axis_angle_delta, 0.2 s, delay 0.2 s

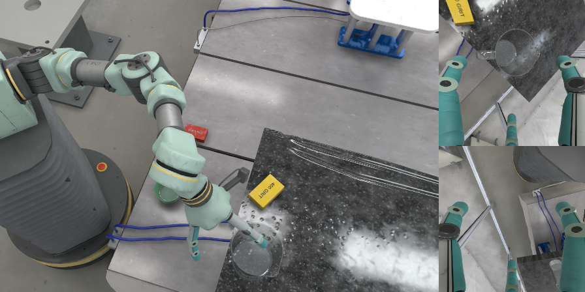R 414 -89 631, 0 0 -100, 0 100 0, 142, tips 0 -82 147, 71 41 147, -71 41 147. L 657 437 533, 36 24 -90, 74 52 43, 142, tips 0 82 146, 71 -42 146, -71 -41 147. Camera 830 310 1306, -41 24 -88, 48 88 2

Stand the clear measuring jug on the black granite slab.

done
